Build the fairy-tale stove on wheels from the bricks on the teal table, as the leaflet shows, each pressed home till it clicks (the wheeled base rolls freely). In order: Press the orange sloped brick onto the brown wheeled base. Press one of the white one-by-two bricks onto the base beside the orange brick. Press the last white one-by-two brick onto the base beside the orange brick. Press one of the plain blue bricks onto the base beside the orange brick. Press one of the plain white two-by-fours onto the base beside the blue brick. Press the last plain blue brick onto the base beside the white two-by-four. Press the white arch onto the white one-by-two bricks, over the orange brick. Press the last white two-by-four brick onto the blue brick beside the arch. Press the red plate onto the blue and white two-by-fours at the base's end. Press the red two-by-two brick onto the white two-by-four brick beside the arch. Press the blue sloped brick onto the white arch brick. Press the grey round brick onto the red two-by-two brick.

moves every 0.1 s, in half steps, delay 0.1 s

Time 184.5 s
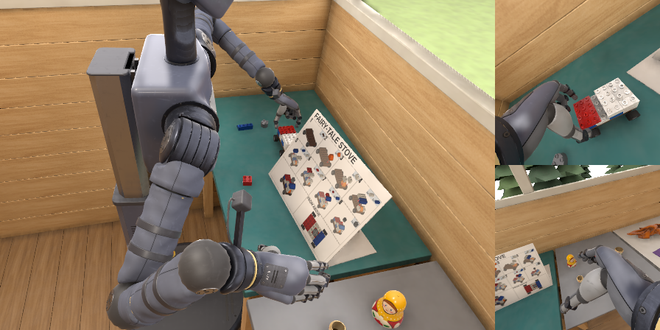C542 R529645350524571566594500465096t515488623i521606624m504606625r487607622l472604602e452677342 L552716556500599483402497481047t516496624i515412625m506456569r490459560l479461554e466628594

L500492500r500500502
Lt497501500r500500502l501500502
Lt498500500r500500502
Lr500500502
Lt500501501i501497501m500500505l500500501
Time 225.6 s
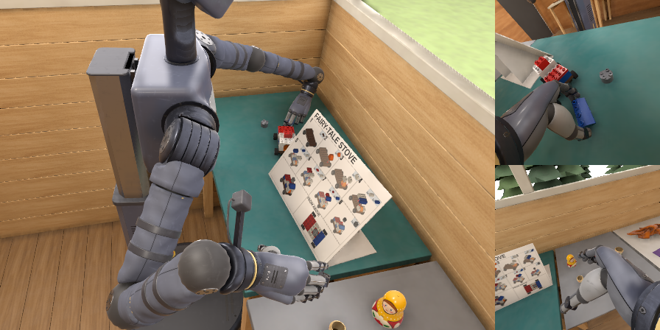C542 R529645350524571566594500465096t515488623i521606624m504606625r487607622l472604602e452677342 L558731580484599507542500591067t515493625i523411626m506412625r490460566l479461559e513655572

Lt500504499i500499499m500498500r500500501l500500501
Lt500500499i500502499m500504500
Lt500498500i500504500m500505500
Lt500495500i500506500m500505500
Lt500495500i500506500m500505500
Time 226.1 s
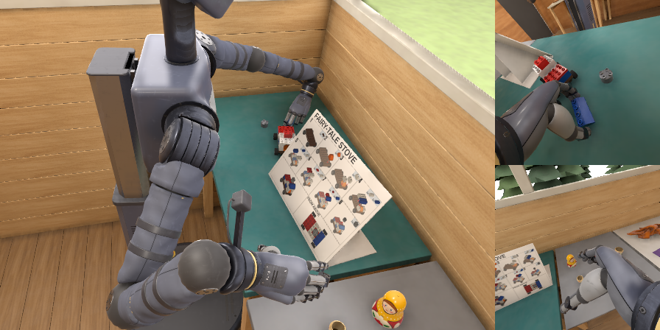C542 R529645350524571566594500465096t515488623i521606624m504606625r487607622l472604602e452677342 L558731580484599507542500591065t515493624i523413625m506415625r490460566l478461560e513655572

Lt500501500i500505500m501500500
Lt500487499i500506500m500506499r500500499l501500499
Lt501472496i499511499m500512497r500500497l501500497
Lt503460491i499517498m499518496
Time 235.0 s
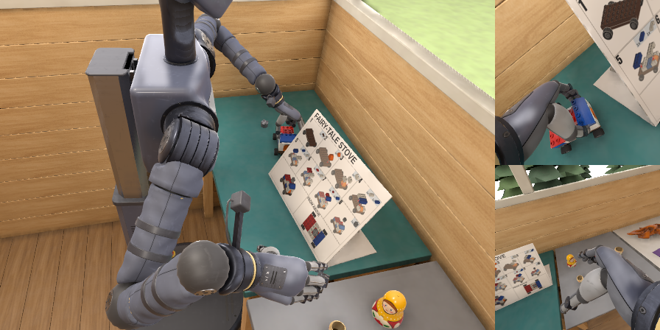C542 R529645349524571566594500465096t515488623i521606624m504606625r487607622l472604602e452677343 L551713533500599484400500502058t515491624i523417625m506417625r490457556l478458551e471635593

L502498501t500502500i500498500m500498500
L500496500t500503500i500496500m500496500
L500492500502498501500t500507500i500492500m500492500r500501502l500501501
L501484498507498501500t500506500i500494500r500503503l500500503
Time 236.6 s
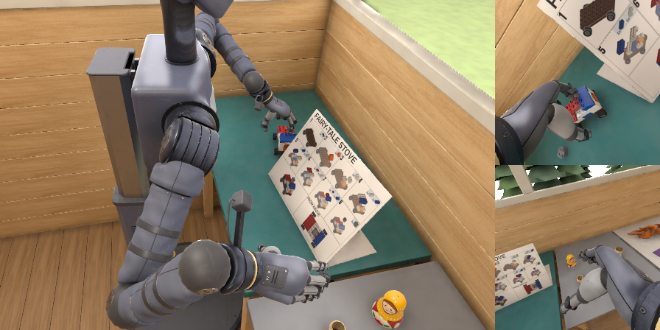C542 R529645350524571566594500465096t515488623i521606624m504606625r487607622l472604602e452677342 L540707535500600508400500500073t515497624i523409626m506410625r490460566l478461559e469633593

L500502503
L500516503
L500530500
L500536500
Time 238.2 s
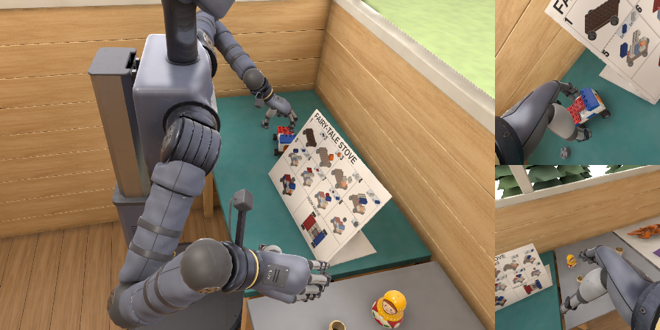C542 R529645350524571566594500465096t515488623i521606624m504606625r487607622l472604602e452677342 L540703535501600508400501500073t515497624i526408626m507410625r490460566l478461559e468631593

L500484500i498501499
hold
hold
hold
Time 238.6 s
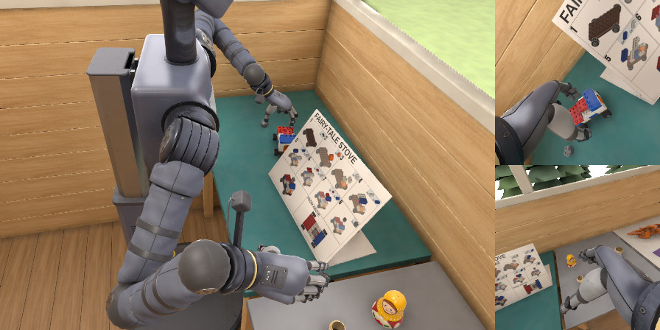C542 R529645350524571566594500465096t515488623i521606624m504606625r487607622l472604602e452677342 L540700535500600509400500500072t515497624i524410625m507410625r490460566l478461559e468630594

hold
L517498511497504500500t500495500i500505500m499504500
L540494524492510501500t500488500i500512500m499512500
L559492539486516502500t500490500i499505500m500505500r500500499
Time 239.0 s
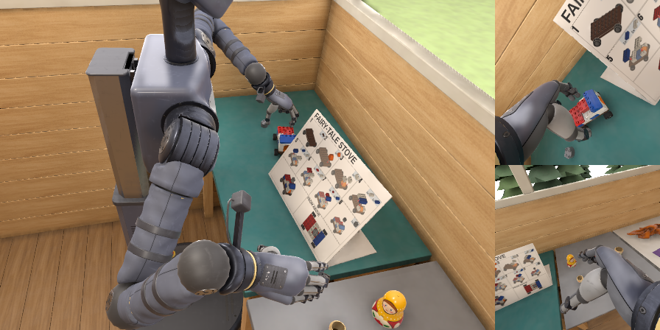C542 R529645349524571566594500465096t515488623i521606624m504606625r487607622l472604602e452677342 L544700537500600506400500503063t515492624i524415625m506414625r490460566l478461559e467628594

L565494549480520502500t500498500i500502500m500502500r499500500
L562496554476522501500t500497500i500503500m500504500r499500500
L553498552475524503500t500488499i500508500m500508499r500500499l501500499
L544500550476526504500t500499500i500501500m500501500r501500500l501500501
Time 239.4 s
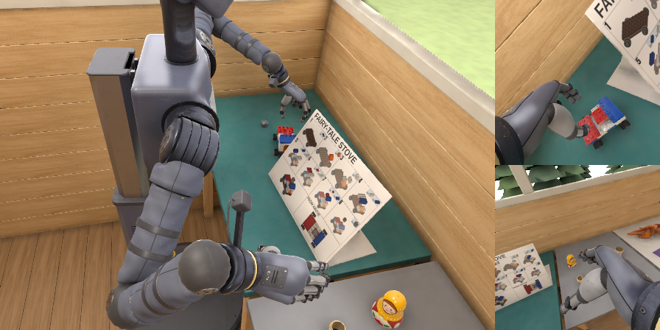C542 R529645350524571566594500465096t515488623i521606624m504606625r487607622l472604602e452677342 L555699546498600492401499517053t515487624i524419625m506419625r489460566l478461559e466626594

L537504550475526506500t501486498i499508499m500506499r500500499l501500499
L529508551477526507500t500504500i500499500m500499501r500500501l500500501
L524512550478530508500
L516514551479532507500
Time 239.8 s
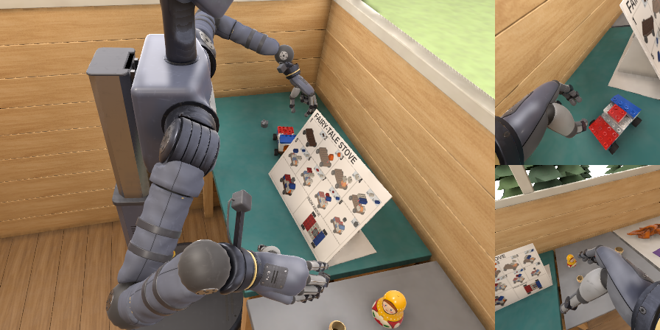C542 R529645350524571566594500465096t515488623i521606624m504606625r487607622l472604602e452677342 L563700558488596475408499538044t516481624i524423625m506422625r490460566l479461559e472632593

L509518550481532508500
L500522551483532509500e546536488
L490526551485532509500
L479528549488534508500
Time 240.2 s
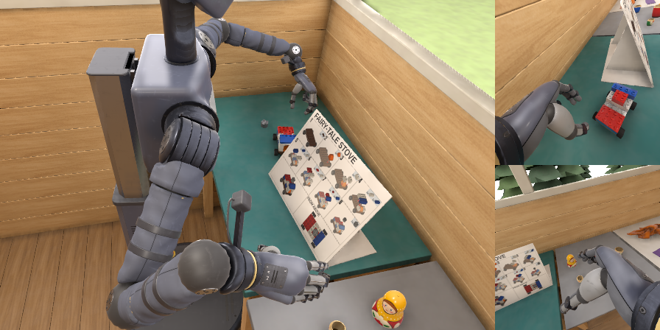C542 R529645350524571566594500465096t515488623i521606624m504606625r487607622l472604602e452677342 L563704568476591467419500559048t515484624i524422625m506422626r490460566l479461560e482640591

L467534548490536510500
L450540544494536508500
L435546540496534505500
L428544532499530504500
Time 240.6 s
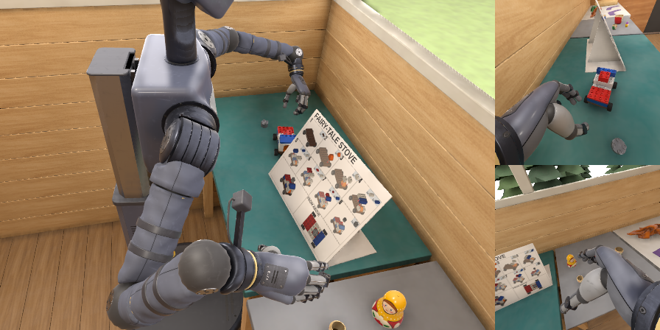C542 R529645350524571566594500465096t515488623i521606624m504606625r487607622l472604602e452677342 L554711577464588469434500576048t515484624i524422625m506422626r490460566l479461560e488645588

L429538522499524504500
L439532516500516503500
L451524510499510502500
L468516505499506502500
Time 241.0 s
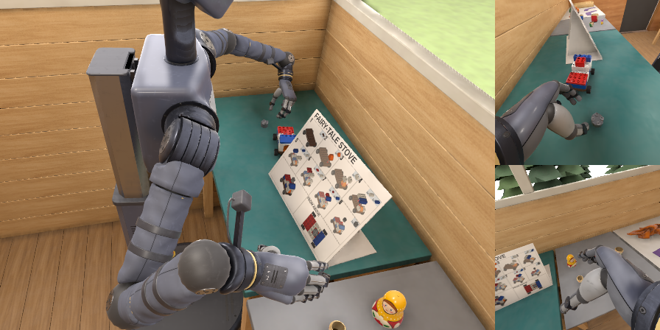C542 R529645350524571566594500466096t515488623i521606624m504606625r487607622l472604602e452677342 L540719582458587474447500585048t515484624i524422625m506422626r490460566l479461560e486647588

L480510502
L490504500
hold
hold
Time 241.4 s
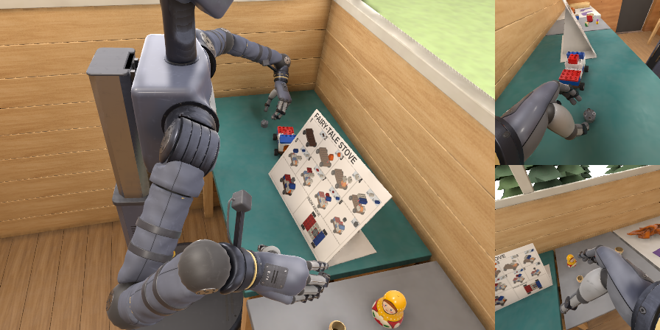C542 R529645350524571566594500466096t515488623i521606624m504606625r487607622l472604602e452677342 L536721582457586474448500586048t515484624i524422625m506422626r490460566l479461560e483647588

L488512493
L476524486
L474534484
L483538489m500501500e497504498
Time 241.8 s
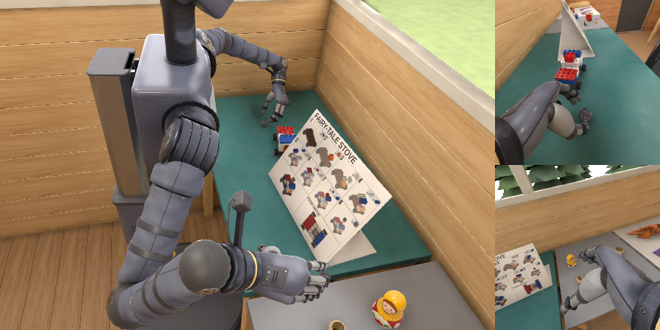C542 R529645350524571566594500466096t515488623i521606624m504606625r487607622l472604602e452677342 L533724580457586474448500586048t515484624i524422625m506422626r490460566l479461560e481647589

L492536494t500495500i500502500m500503499r500500499l500500499
L498526499t500497500i500503500m500504500l500501500
L500516500t500497500i500502500m500502500
L500508500t500490499i500505499m500505499r500499498l501500498
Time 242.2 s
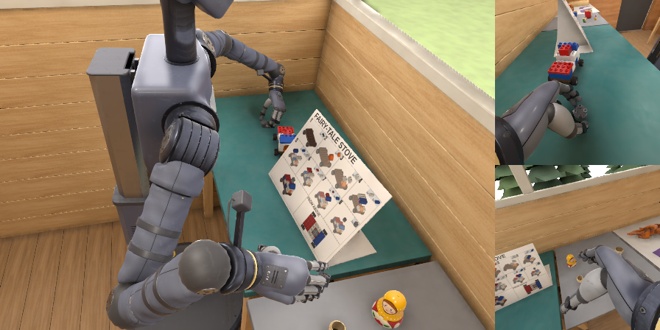C542 R529645350524571566594500465096t515488623i521606624m504606625r487607622l472604602e452677342 L531731579457586474448500586043t515482624i524424625m506425625r490460566l478461559e482649588

L498504499t500498500i500501500m500501500r500500501l501500500
Lt500492499i500505500m500505499r500500499l500499499
Lt500504501i500500501m500499501r500500501l500500501
Lt500499501i500503501m500503501
Lt500498501i500505500m500504501r500500501
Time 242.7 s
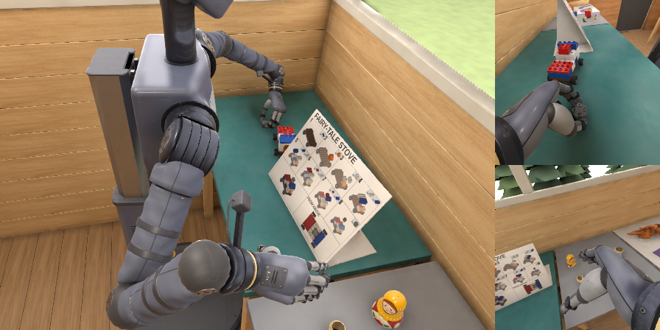C542 R529645349524571566594500465096t515488623i521606624m504606625r487607622l472604602e452677342 L531731579457586474448500586032t515475624i524428625m506428624r490460565l479461559e482650588

Li500506500
Lt500495500i500507500m500505500
Lt500499500i500501500m500505500
Lm500506500
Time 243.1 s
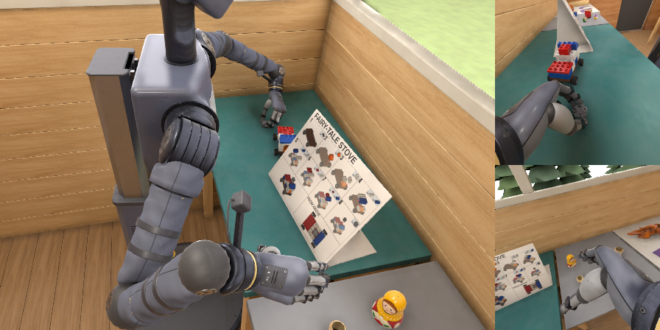C542 R529645349524571566594500465096t515488623i521606624m504606625r487607622l472604602e452677342 L531731579457587474448500586028t515475625i524432626m507431625r490460566l479461559e482650588

Lt500493498i499505498m499502499
Lt501485496i499509498m499505498r500500498l500499498
Lt501478493i499512497m499508496r500500497l501500497
Lt502478493m499509496l501500497
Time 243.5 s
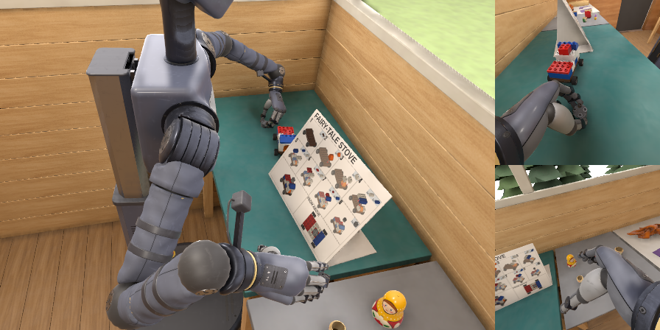C542 R529645349524571566594500465096t515488623i521606624m504606625r487607622l472604602e452677342 L531731579457586474448500586026t515474624i524433626m506432625r490460565l479461558e482650588

L500502503t502479494r500500497l501499498
L500492503i498512497r500500497l501500498
L500480500m500509497l500500498
L500466500t502483495i498510497m500507498r500500497l500500498
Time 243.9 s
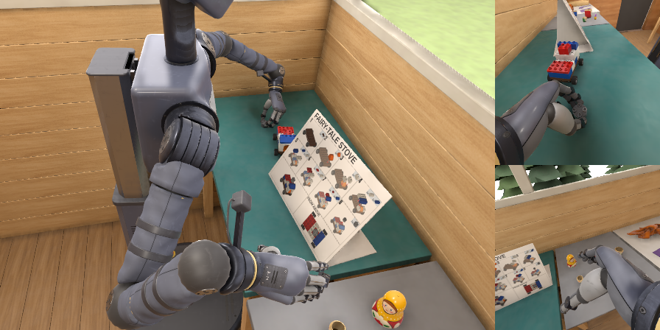C542 R529645350524571566594500465096t515488623i521606624m504606625r487607622l472604602e452677342 L531731579457586474448500586025t515473624i524434626m506433625r490460562l479460556e482649588

L500456500t502486497i498509498m500506499l500500498
L500456500r500499497l500499498
L500464500t502485496m500506498l500499498
L501480498
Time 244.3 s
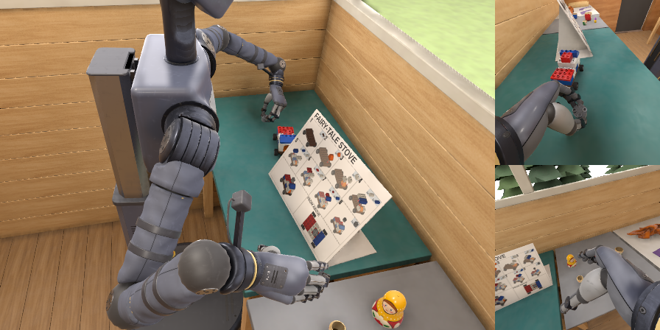C542 R529645350524571566594500466096t515488623i521606624m504606625r487607622l472604602e452677342 L531723579457587474448500586025t515473625i524434626m506433625r490460559l479460553e479644590

Lr499499499l500499499
hold
hold
L506482487500496500500r500499499
